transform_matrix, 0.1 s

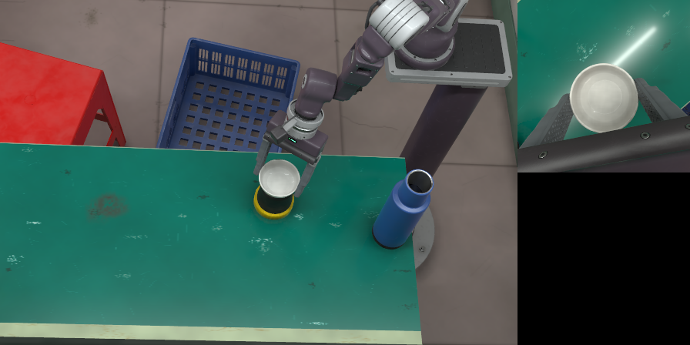R 398 262 115, 17 30 -94, 87 -50 0, 83. Camera 585 1023 1658, -8 -45 -89, -100 1 9
matrix: 0.469 0.866 0.171 0.398 0.814 -0.499 0.298 0.262 0.344 0.000 -0.939 0.115; gripper: 0.083

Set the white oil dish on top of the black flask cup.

matrix: 0.469 0.866 0.172 0.399 0.813 -0.499 0.298 0.263 0.344 0.000 -0.939 0.111; gripper: 0.073
